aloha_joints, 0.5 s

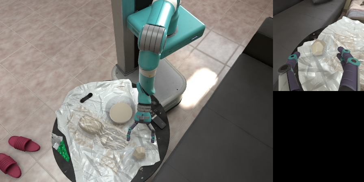R joints 51 75 106 153 66 -108, 404 -376 79, 61 -55 -57, -67 -74 -1, 93, tips 0 -54 122, 10 53 123, -10 53 123. Torso joints 388. Camera 614 -564 966, -41 31 -86, 58 81 1
[0.888, 1.308, 1.851, 2.669, 1.157, -1.882, 0.88, 0.000, -0.054, 0.122, 0.010, 0.053, 0.123, -0.010, 0.053, 0.123, 0.388]

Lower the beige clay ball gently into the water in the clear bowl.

[0.883, 1.339, 1.797, 2.687, 1.123, -1.874, 0.82, 0.000, -0.048, 0.122, 0.010, 0.049, 0.123, -0.010, 0.049, 0.123, 0.388]
